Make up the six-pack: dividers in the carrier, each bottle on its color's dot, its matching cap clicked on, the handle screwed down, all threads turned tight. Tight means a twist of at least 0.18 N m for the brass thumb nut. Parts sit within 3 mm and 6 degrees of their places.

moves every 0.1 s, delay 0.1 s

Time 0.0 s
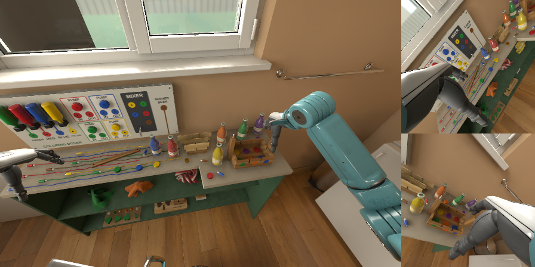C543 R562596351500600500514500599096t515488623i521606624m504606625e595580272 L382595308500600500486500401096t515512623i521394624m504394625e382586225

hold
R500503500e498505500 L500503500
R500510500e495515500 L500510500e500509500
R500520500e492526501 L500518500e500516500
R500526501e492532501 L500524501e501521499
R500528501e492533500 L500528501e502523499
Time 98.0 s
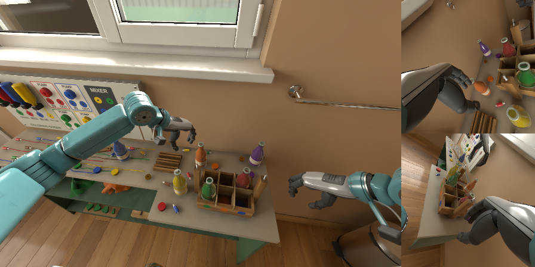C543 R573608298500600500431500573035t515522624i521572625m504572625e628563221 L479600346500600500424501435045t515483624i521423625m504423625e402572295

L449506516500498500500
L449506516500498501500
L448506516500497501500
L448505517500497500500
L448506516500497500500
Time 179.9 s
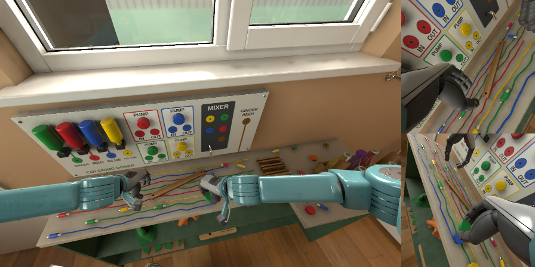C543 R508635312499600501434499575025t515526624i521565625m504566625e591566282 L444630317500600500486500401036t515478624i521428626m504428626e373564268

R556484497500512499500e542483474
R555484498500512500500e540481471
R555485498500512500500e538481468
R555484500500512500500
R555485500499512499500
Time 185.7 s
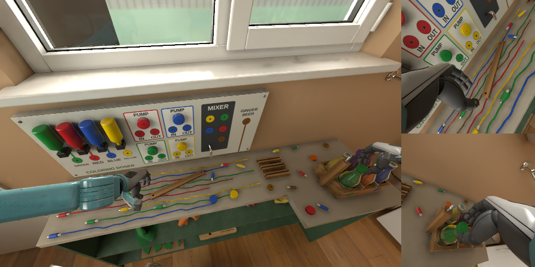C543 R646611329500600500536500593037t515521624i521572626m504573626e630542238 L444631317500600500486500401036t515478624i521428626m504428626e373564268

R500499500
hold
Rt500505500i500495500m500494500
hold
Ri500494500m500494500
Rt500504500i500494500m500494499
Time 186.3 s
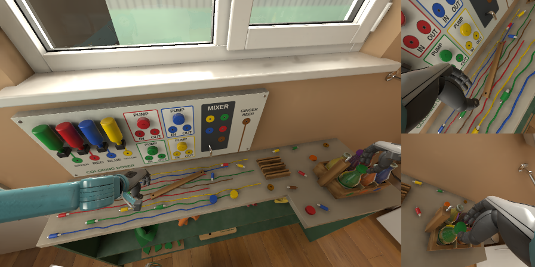C543 R646610329500600500536500593029t515524624i521569626m505569626e631541237 L444631317500600500486500401036t515478624i521428626m504428626e373564268

Rt500504500i500494500m500494500
Rt500504500i500494500m500494500
Rt500504500i500494500m500495500
Rt500504500i500494500m500494500
Rt500504500i500494500m500494500
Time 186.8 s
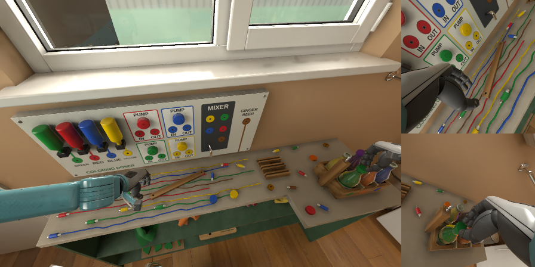C543 R646610329500600500536500593015t515530624i521560626m505560626e631541237 L444631317500600500486500401036t515478624i521428626m504428626e373564268

Rt500505500i500494500m500495500
Rt500505500i500494499m500494499
Rt500505500
Rt500505500
Rt500505500
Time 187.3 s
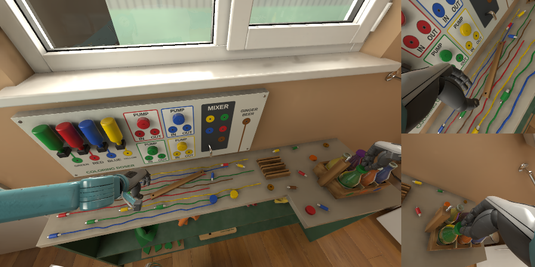C543 R646610329500600500536500593000t515537624i521551625m505551625e631541237 L444631317500600500486500401036t515478624i521428626m504428626e373564268

R500502500t500505500i500499500
R500504500t500505498i500497499m500499500
R500506500t502517493i499488496m500494498
R501506499499500500500t503522490i499484493m500493496
R501506499t502513495i499490496m500496498
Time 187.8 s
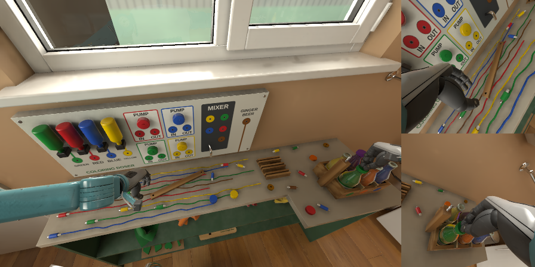C543 R646611329500600500536500593000t515542624i521551625m505549625e630542237 L444631317500600500486500401036t515478624i521428626m504428626e373564268

R502508498t504525488i500482491m500493496
R502510498t507538478i501473485m501489494
R501511498498500500500
R501513498m502490494
R500515497497500500500
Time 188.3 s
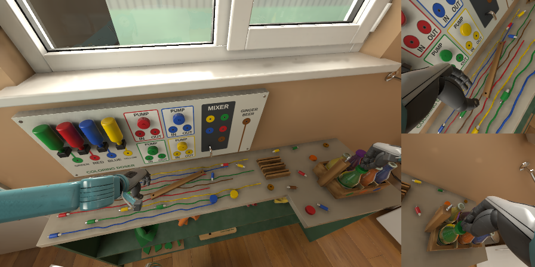C543 R647612330500600500536500593000t513546623i521548625m504547624e631542238 L444631317500600500486500401036t515478624i521428626m504428626e374565268

R500517496t506524487i498483491m501493496
R500519496t506522489i498485492m502494496
R501521495
R500523495496499500500t506526487i498483491m501493496
R500524495t507534479i496477486m500488493
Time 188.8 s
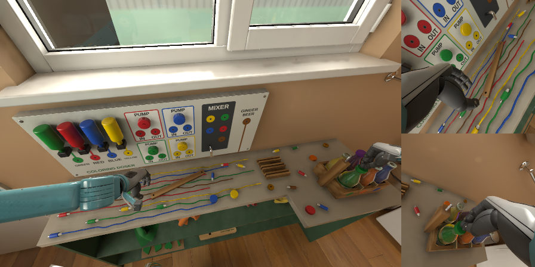C543 R648612330501600500536499593000t514546623i522547624m505549624e631542239 L444631317500600500486500401036t515478624i521428626m504428626e374565268

hold
R500521495t507532482i497479488m501490494
R499514496497500500500t507532481i497479488m501490494
R498508497498500500500m500489494
R498502498499500500500t507530482m500490494
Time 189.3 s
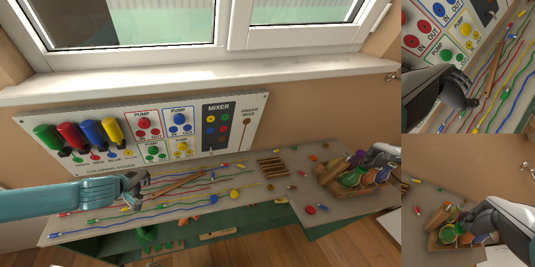C543 R647612330501600500536500593000t513547622i521547624m505548624e631542239 L444631317500600500486500401036t515478624i521428626m504428626e374565268

R498498498500500500500t506525486i498483491m501493496
R498496499t504506495i499499497m499505499
R500495500t502483502i501519502m499516501
R500497500t502474503i500519501m499522502
R500502500i501518500m500516501
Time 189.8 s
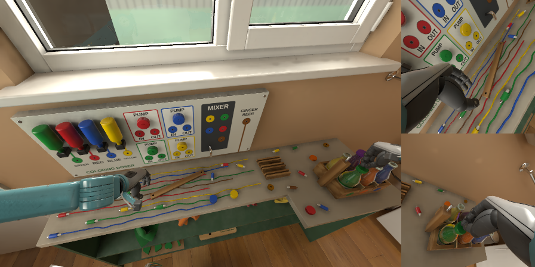C543 R646610329501600500536500593000t513546621i521553625m504554624e631542237 L444630317500600500486500401036t515478624i521428626m504428626e373564268

R500506500i499510499m500510500
R500508500
R499508501
R499508501
R499507501
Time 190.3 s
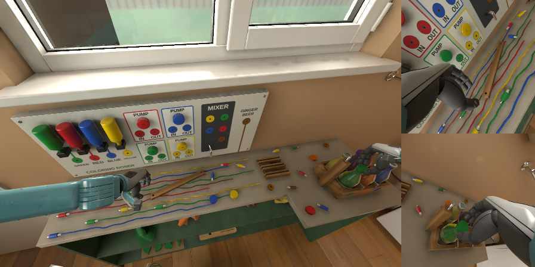C543 R646613329501600499536500593035t515522625i521572625m504573625e630542238 L444630317500600500486500401036t515478624i521428626m504428626e373564268

R500505501
hold
hold
hold
Rt500507500i500496501m500495500
Ri500491501
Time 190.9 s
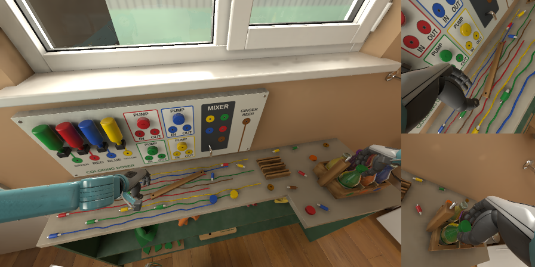C543 R646615330501600499536500593036t515522625i521572625m504573625e630543239 L444630317500600500486500401036t515478624i521428626m504428626e373564268

Rt500507500i500496500m500495500
Rt500500499m500495500
Rt500503499i500496499m501500500
hold
R500499500
R500498500
R500496500
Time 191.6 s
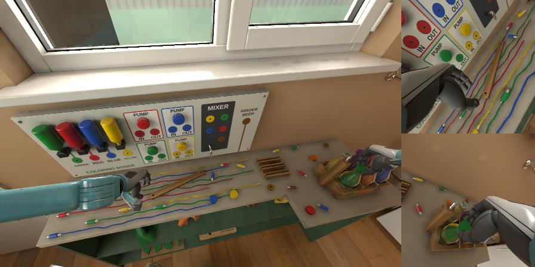C543 R646615330501600499536500593027t515525625i521567626m504568625e630543239 L444630317500600500486500401036t515478624i521428626m504428626e373564268

R500495500
R500495500
hold
hold
hold
